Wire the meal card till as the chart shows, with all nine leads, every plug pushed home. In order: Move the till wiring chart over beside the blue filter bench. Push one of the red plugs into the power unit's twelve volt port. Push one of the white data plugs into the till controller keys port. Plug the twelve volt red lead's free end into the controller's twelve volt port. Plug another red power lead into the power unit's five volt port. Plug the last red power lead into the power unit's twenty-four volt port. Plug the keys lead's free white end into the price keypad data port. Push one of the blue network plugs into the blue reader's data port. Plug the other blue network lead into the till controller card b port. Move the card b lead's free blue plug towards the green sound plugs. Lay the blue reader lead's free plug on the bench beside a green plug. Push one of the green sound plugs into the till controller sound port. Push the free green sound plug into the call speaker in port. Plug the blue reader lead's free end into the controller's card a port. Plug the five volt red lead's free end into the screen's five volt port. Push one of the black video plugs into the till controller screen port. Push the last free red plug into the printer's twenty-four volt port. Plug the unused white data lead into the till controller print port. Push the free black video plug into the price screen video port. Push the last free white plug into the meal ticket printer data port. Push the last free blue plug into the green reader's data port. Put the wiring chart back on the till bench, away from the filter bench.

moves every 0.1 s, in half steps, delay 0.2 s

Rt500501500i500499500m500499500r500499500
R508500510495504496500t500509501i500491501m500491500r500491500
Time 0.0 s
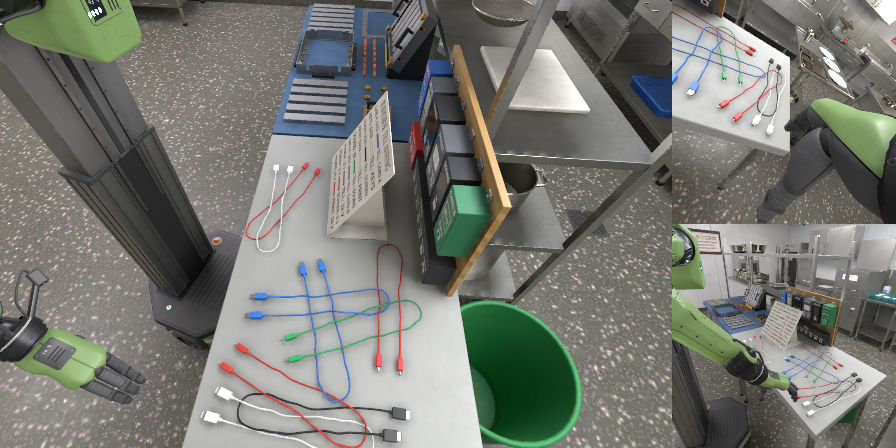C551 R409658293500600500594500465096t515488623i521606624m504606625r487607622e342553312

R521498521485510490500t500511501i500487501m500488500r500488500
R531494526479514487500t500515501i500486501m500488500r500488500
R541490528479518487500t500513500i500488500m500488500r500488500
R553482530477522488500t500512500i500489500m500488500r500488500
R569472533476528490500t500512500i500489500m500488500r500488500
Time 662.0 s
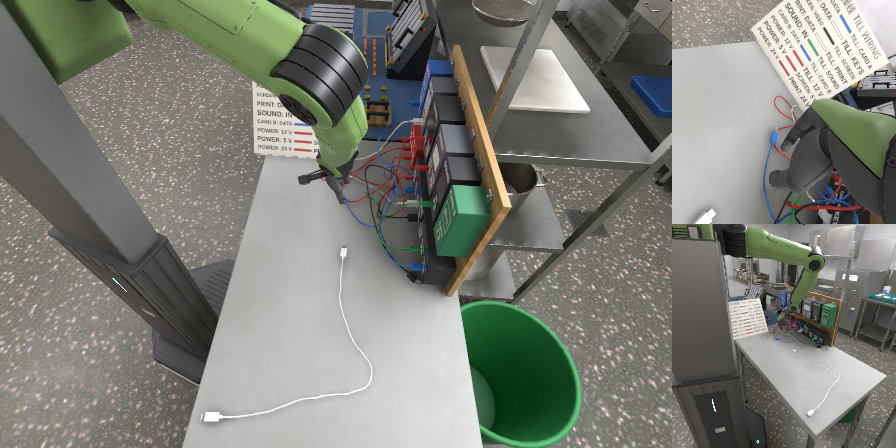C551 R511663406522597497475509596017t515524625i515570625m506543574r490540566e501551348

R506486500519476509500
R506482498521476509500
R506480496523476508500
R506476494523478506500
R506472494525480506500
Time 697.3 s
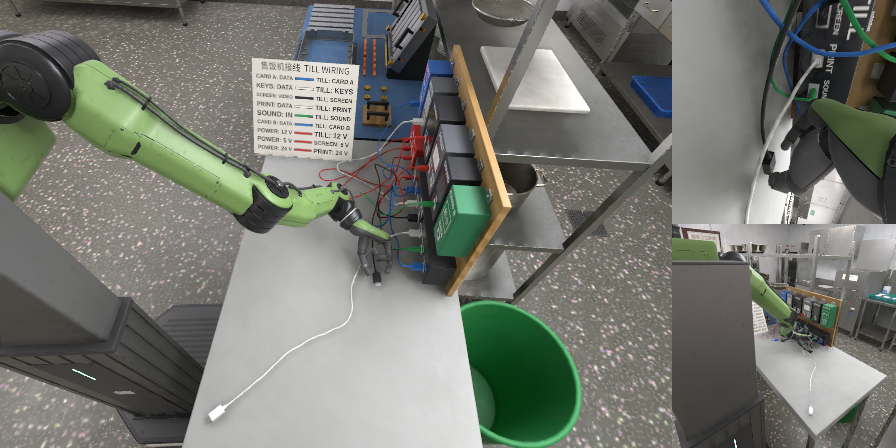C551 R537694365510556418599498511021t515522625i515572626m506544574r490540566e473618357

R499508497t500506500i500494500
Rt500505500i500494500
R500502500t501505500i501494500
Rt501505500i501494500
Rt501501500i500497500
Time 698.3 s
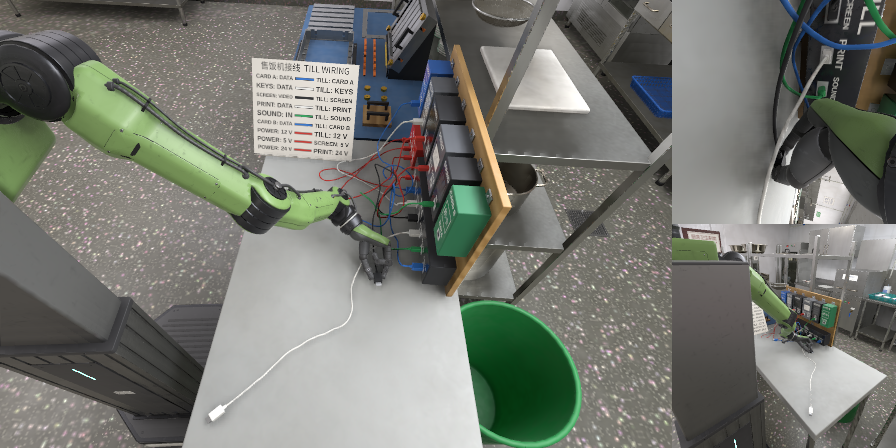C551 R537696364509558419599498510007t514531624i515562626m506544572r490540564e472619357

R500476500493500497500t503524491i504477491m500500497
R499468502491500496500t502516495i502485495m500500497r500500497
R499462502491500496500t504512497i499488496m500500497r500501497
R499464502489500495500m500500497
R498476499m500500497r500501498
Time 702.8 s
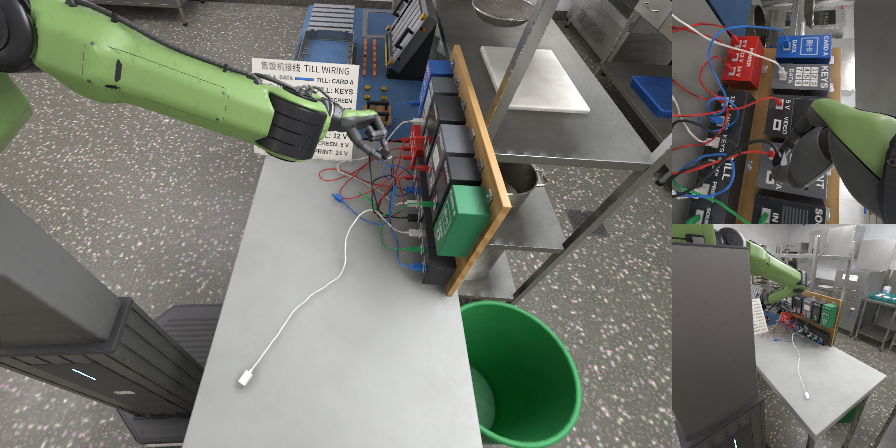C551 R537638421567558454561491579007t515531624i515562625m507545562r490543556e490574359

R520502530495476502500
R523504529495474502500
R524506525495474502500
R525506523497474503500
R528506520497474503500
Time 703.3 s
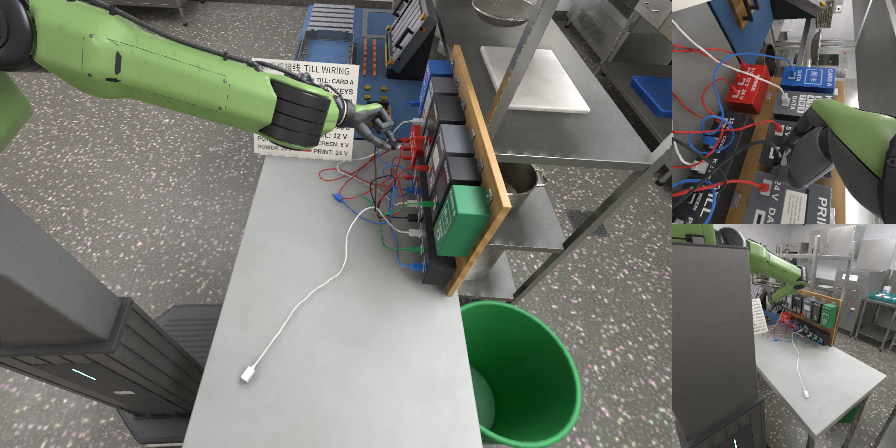C551 R542639429574558466543497590007t515531624i515562625m507545562r490543556e491571360

R529506519495476502500
R530506517495476502500
R531506513496474505500
R533506509496474505500
R529504508498478504500
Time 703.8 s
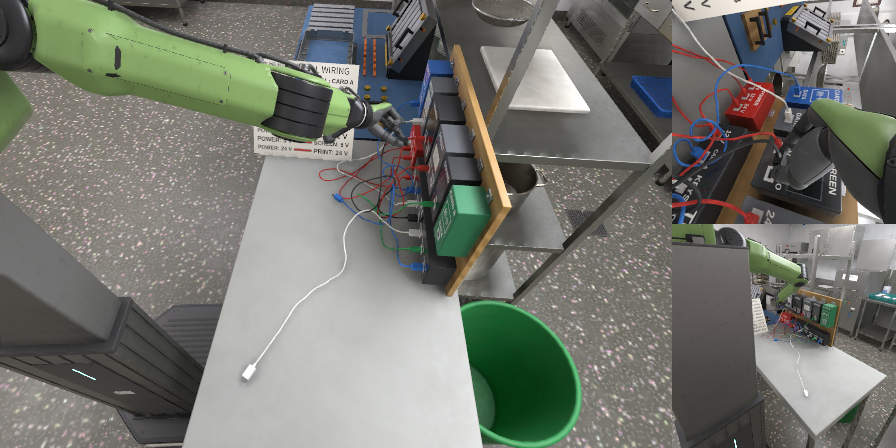C551 R552641435578560483519503598007t515531624i515562625m507545562r490543556e492568362

R517502505499486502500t501514496i502485495m500500501
Rt501513496i502487496
hold
hold
hold
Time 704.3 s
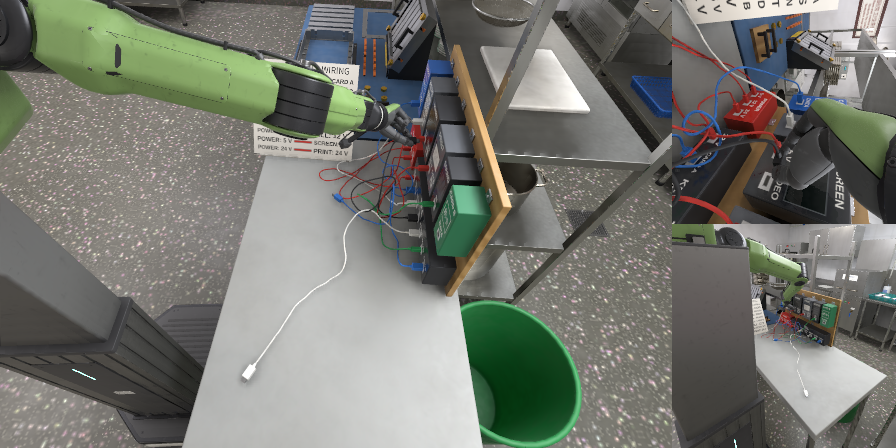C551 R556642437579561491507505600007t514531624i515562625m507545563r490543556e492568362

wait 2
R510514491507500509500
R520524484515500517500
R521522485510500513500
R517518490505498504500
R513510495
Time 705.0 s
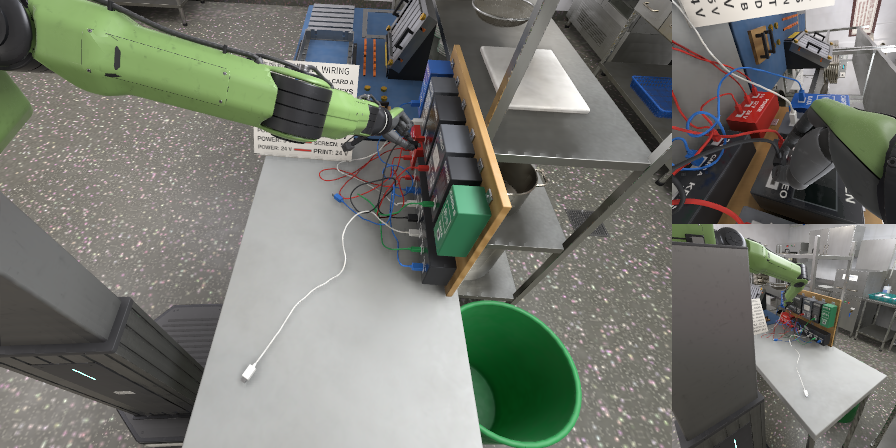C551 R558645435575566494508500600007t514531624i515562625m507545563r490543556e492570361

R510504498
R508500501503500499500
R507500499
R507500499
R506500500501498498500
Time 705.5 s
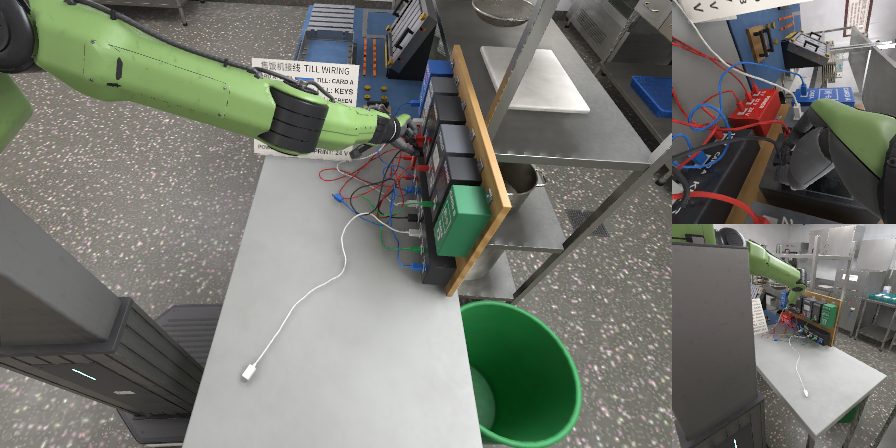C551 R561647434574568497507498600007t514531624i515562625m507545563r490543556e490574361

R504500500t501514496i502485495
Rt501517495i503483494
Rt501520494i503480493
Rt502522492i504478491
Rt502527489i505473488
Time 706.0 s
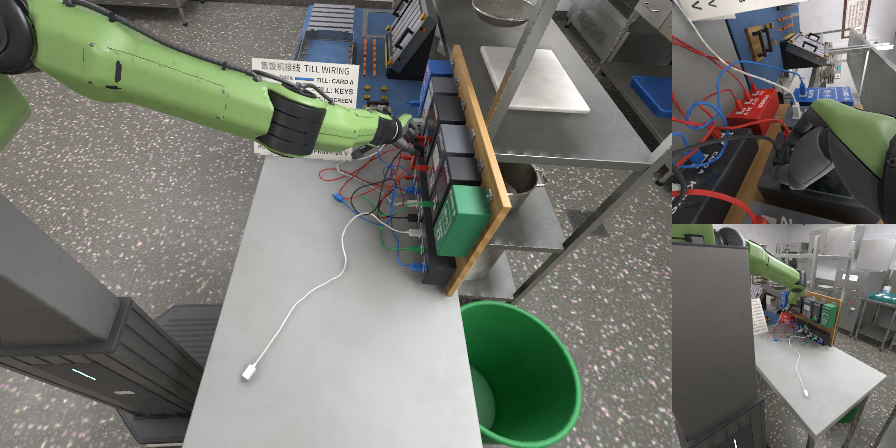C551 R562647434574567498506497600007t515531624i515561625m507545563r490543556e490575361

R506502496t503530488i506471487
R509502493
R511502494
R514502493
R516502492
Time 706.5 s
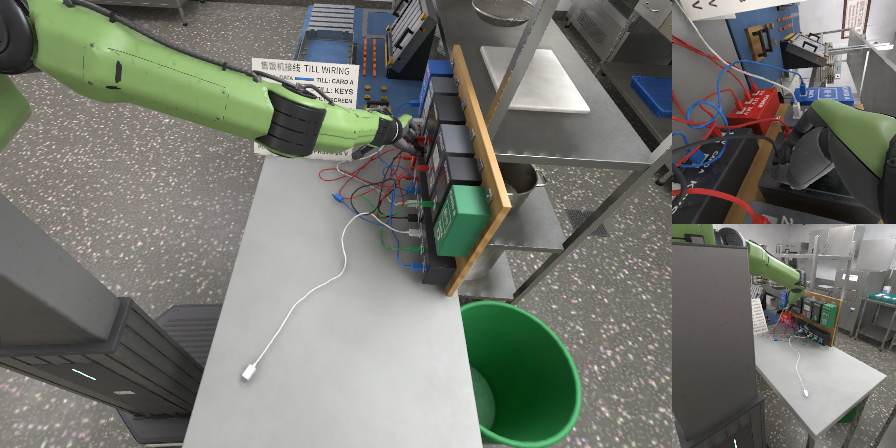C551 R562647433574567498505497600006t515532624i515561625m507545563r490543556e490576361

R516504492
R516504492
hold
hold
R518506488t503538481i508463479
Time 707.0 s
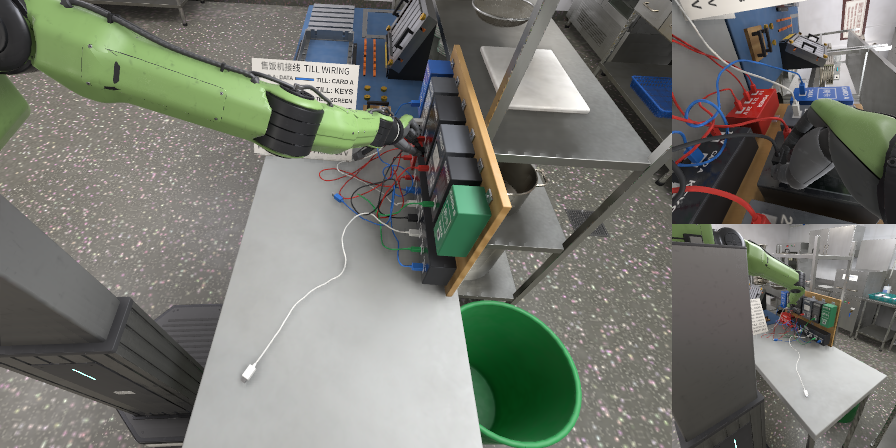C551 R563647433574567499505496600006t516532624i515561625m507545563r490543556e489576361

R521506487t503540479i508461477
R523506486
R524506484i508460477
R524506484t505539479
R519506486500502500500
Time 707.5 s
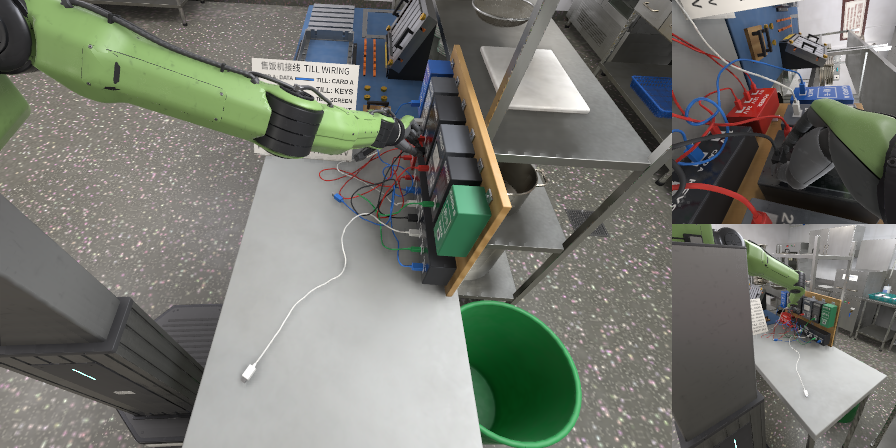C551 R563648433574567499505496600005t516533624i516562625m507545563r490543556e489577361

R516502487t506537481i508458476
hold
hold
R505502498t504532484i508459479
R498502506t502522491i504470488
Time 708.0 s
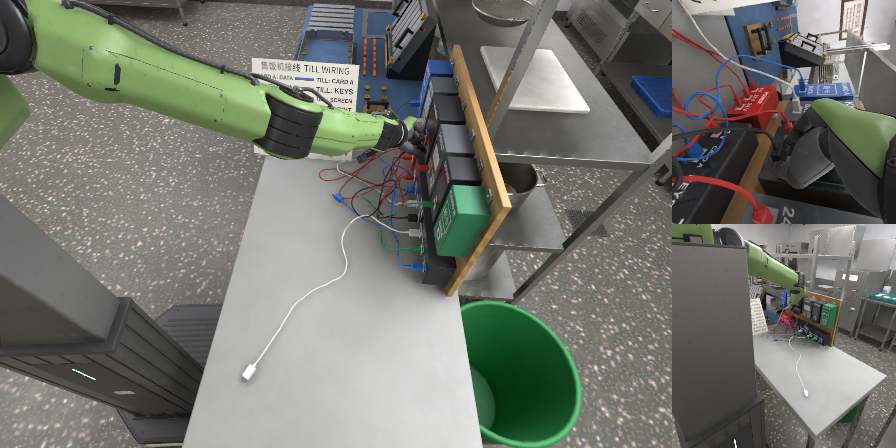C551 R565648432574567500504496600004t516536623i516565626m507545563r490543556e489577361

R498502506t501508497i502489497
Rt501500500i500501500
R498500504t500500499i499503500
Rt500498500i499504500
Rt500497500i500504500
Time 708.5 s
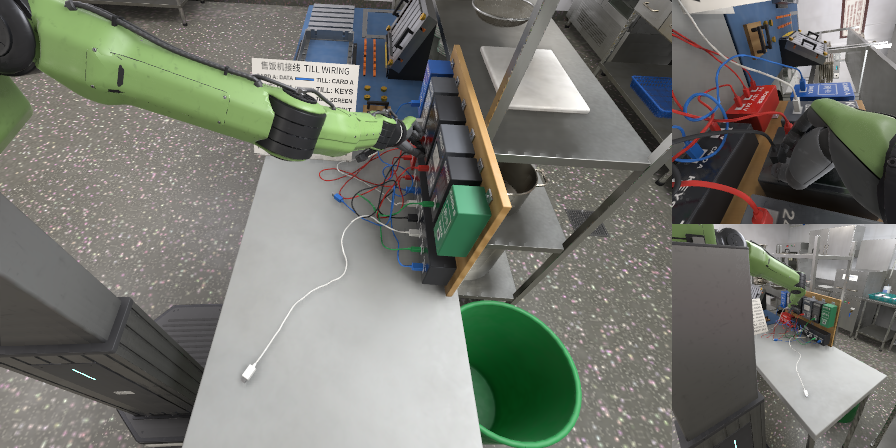C551 R565648432574567498506496600007t516533623i516566626m507545563r490543556e489577361

Rt500494501m500499505r500498504
Rt499493501i499500500m500499506r500497506
R497500501t499496501m500500506r500497507
R487500501497500501500i499499499m500500506r500499506
R476502501497500503500m500500505
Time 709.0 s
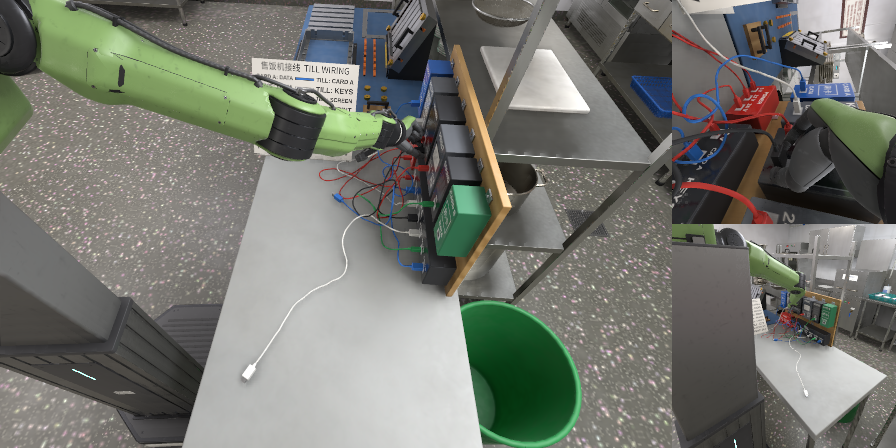C551 R565648433574567498506496600016t516526624i515569626m507544568r490540560e489577361

R473502502497502503500m500499504r500501503
R475502503497502501500
R485500500
hold
R498500499500500500500
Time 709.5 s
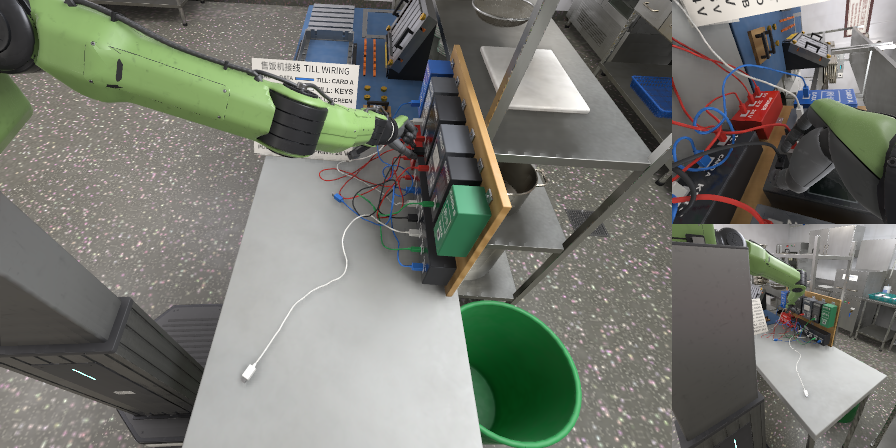C551 R559649434573568496507499600015t515525625i515569625m507543574r490540566e490574360

Rt500505500i500497500
Ri500496500
Rt500505500i500496500
Rt500505500i500496500
Rt500505500i501496500
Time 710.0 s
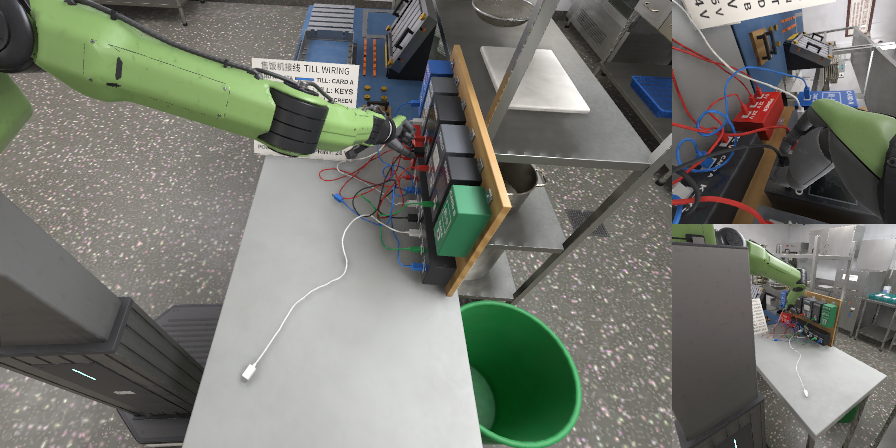C551 R558649434573568496507499600009t515530625i515566625m507543574r490540566e490574360

Rt500505500i501496500
Rt500505500i501496500
Rt500499499i500496500
Ri500496500
Rt500505498i500497499
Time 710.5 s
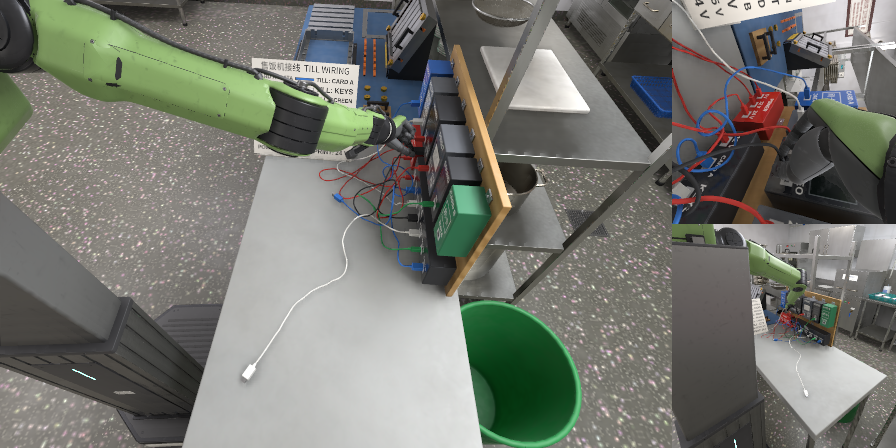C551 R558649434573568496507499600002t516535625i516560626m507543574r490540566e490574360

Rt500511498i501494498m500500498r500500497
Rt500510498m500500497
Rt500507498i501495498m500500497r500500497
Rt500509497i501492497m500500497r500500497
Rt499511497i501490497m500500497r500500497
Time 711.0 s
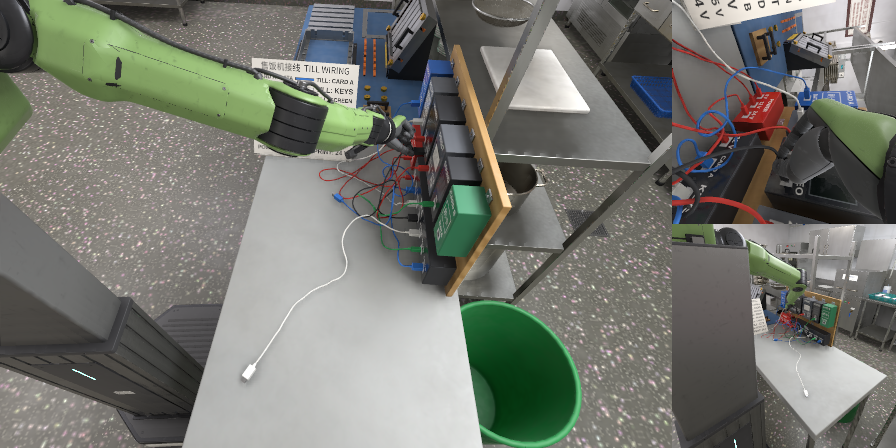C551 R558649434573568496507499600000t517538624i516558625m507543572r490540564e490574360

Rt499509497i501492497m500500497r500500497
Rt500510497i502490497m500500497r500500497
R503498499t500513495i502487495m500500497
R506496496t500515494i502485494m500500497r500501497
R508494492499500502500t500516494i502484494m500500497
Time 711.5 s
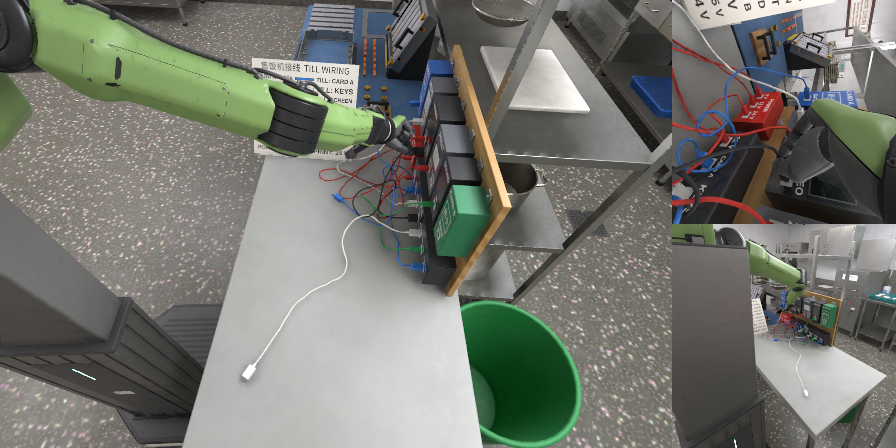C551 R558649434573568496507499600000t517539624i516558625m507543567r490540559e490574360

R511496489
R515500491m500501498r500501499
R517502490
R520502489499502497500
hold
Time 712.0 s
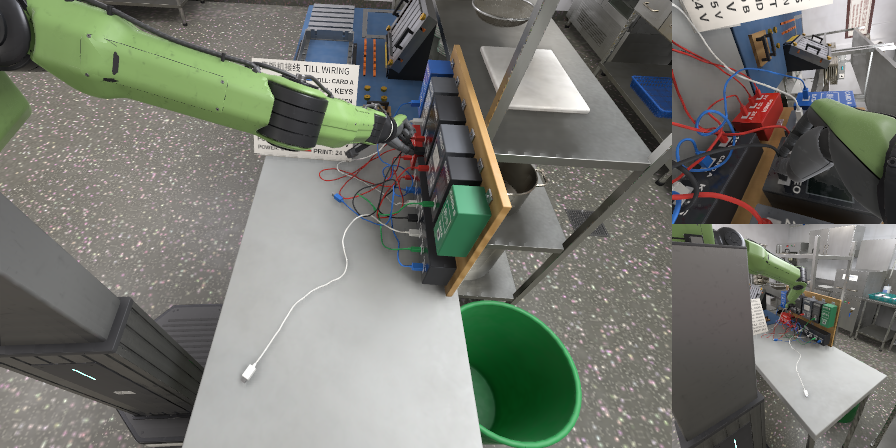C551 R558648433572569497506499600000t518540624i516559625m507544563r490542556e491572360

R518504488
hold
hold
R521504485
R523504481
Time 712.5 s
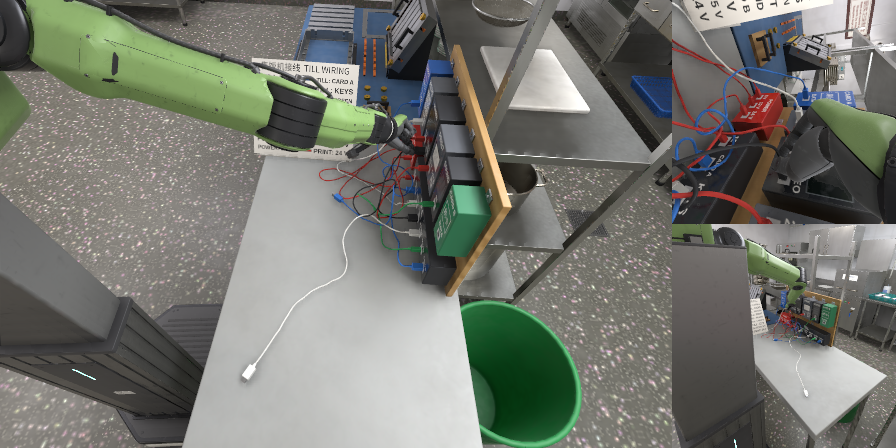C551 R559648433573569497505499600000t518540624i516559625m507545563r490542556e491573360

R526504480
R527506481
R527506481
hold
hold
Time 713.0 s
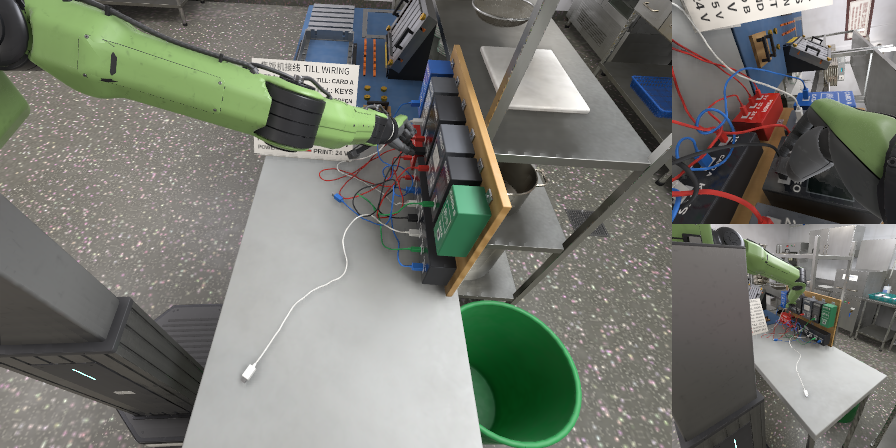C551 R559648433572569498505499600000t518541624i516559626m507545563r490542556e490573360

R530504480t500518493i504480492r500501500
R533504477t500519492i504479491
R533504477
R529508477
R528508479
R527508481
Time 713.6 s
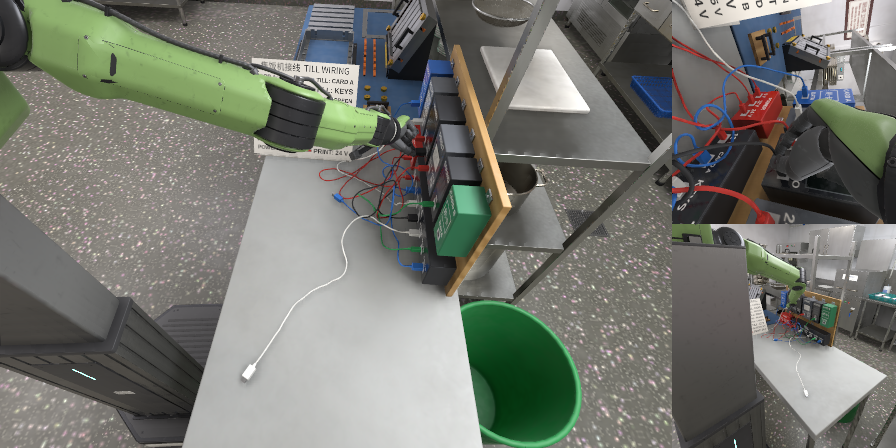C551 R560647432572569498505498600000t522541624i521560626m507544563r490543556e490573360

R527506481
R528506479
R526506478
R527508477
R526510478
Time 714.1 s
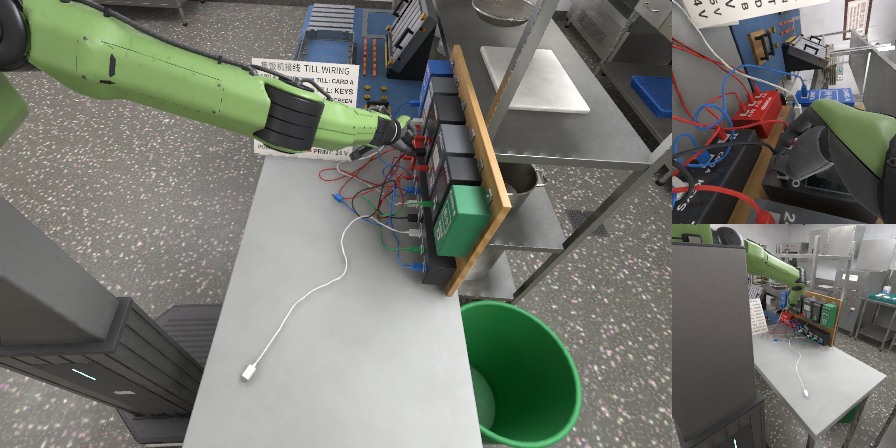C551 R560648432572569498505498600000t522542624i522560626m507544563r490543556e490573360

hold
hold
R527508481
hold
hold
R530504480
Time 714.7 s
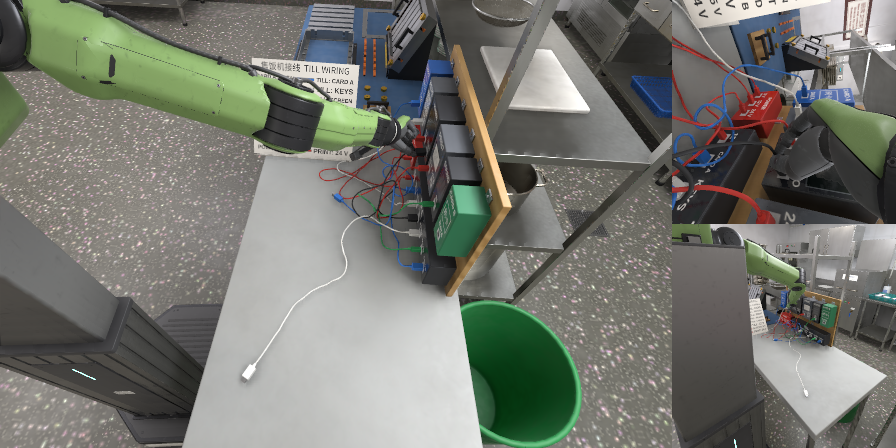C551 R560648432572569498505498600000t522541624i522560626m507544563r490543556e490574360

R534502480
R538504477497504497500
R540506476
hold
R536508481
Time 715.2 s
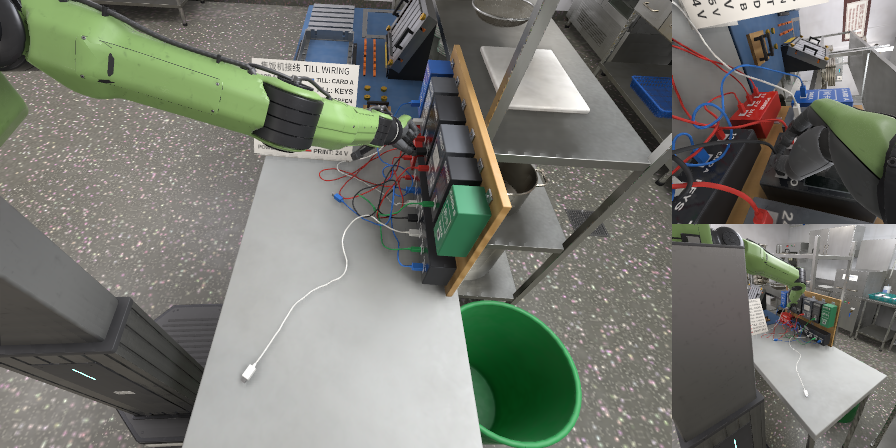C551 R561647432572569499504497600000t523542623i522561626m507544563r490543556e490573360

R537508479
R538506477
R536508476
R537510474
R536512476
R537514479
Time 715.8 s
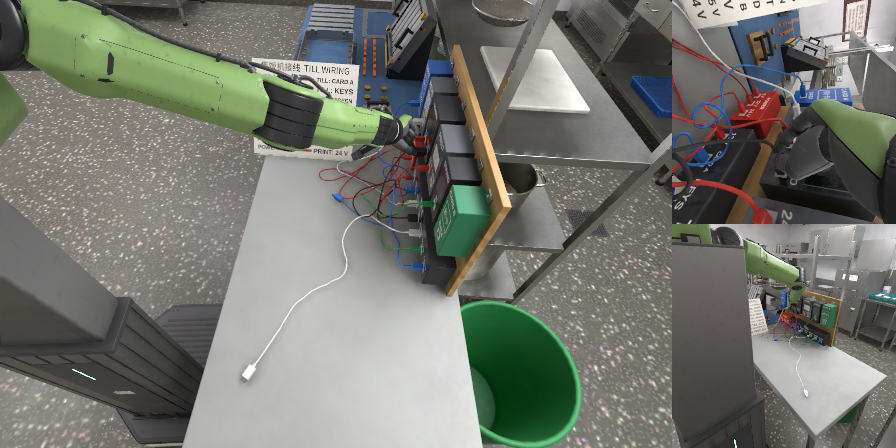C551 R561647432572569499504497600000t523543623i522561626m507544563r490543556e491573360

R537512479
R537510479
hold
hold
R513512495t495514494i497478491
